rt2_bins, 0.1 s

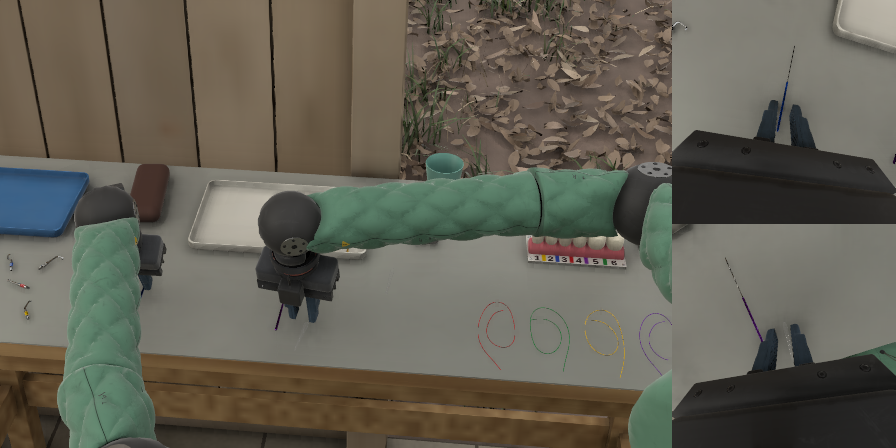R 819 -338 35, 11 -23 -97, -91 -42 0, 20. L 1062 -224 36, 25 -36 -90, -82 -57 0, 18. Camera 27 538 1069, 51 -62 -59, -77 -64 0

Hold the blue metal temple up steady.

0 129 126 124 128 128 128 212 129 126 123 128 128 128 213
